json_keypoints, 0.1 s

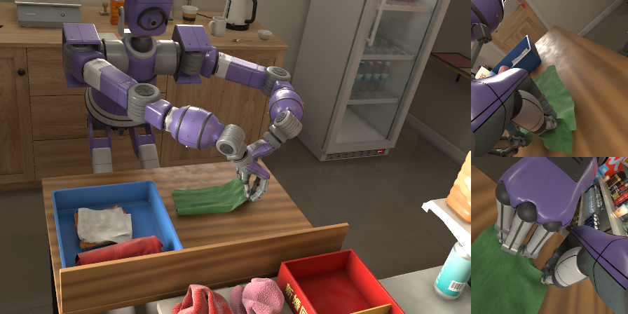R 574 251 50, 10 -4 -99, 5 100 -3, 0, tips 15 40 125, 20 53 126, 4 49 126, -13 47 122. L 490 259 59, 9 -10 -99, 2 99 -10, 0, tips 12 -38 125, 18 -50 125, 4 -48 126, -13 -47 121. Base. Camera 1634 -404 927, -75 41 -52, 39 91 16
{"right": {"points": [562.6, 255.0, 169.7, 573.7, 240.6, 50.6, 574.7, 260.6, 50.0], "thumb": [15.0, 39.5, 125.4], "index": [19.5, 52.5, 126.2], "middle": [4.2, 49.0, 126.2], "ring": [-12.9, 46.7, 121.9]}, "left": {"points": [479.0, 271.1, 178.3, 489.9, 268.6, 58.4, 489.5, 248.7, 60.5], "thumb": [11.9, -37.9, 125.0], "index": [17.8, -49.7, 125.2], "middle": [3.9, -47.9, 125.9], "ring": [-12.9, -47.0, 121.2]}, "base": [0.0, 0.0, 0.000]}

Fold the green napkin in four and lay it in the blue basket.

{"right": {"points": [562.3, 255.9, 159.4, 574.0, 242.6, 40.2, 575.1, 262.6, 39.8], "thumb": [17.2, 63.2, 115.6], "index": [19.5, 38.0, 120.8], "middle": [4.8, 41.0, 122.1], "ring": [-12.8, 47.4, 121.1]}, "left": {"points": [478.9, 272.5, 171.8, 489.5, 270.9, 51.9, 489.1, 251.0, 53.8], "thumb": [16.9, -62.1, 115.5], "index": [19.3, -36.7, 119.5], "middle": [4.7, -40.6, 121.9], "ring": [-12.9, -47.2, 121.6]}, "base": [0.0, 0.1, 0.000]}
